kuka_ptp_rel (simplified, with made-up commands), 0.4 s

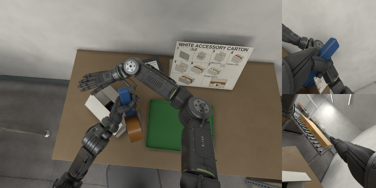R joints 62 25 -68 75 121 -56 -71, 536 36 349, -1 47 -88, -12 88 47, 25, tips 47 87 63, 23 120 81, 3 128 86, -15 122 82, -34 103 71. L joints 12 5 -43 131 10 -41 103, 403 -127 509, 6 -99 16, -100 -4 8, 0, tips 26 -57 86, 17 -41 99, 4 -24 70, -7 -20 70, -18 -28 72. Torso joints 887. Base. Camera 237 -105 1066, 32 -5 -95, -17 -99 0

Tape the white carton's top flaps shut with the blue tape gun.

R: PTP_REL {A1 -0.58, A2 -0.18, A3 0.06, A4 -0.27, A5 -0.19, A6 0.13, A7 -0.54}
L: PTP_REL {A1 -0.57, A2 0.56, A3 -0.07, A4 -0.38, A5 0.07, A6 1.20, A7 -0.18}
SET_torso({t1 -33.9})
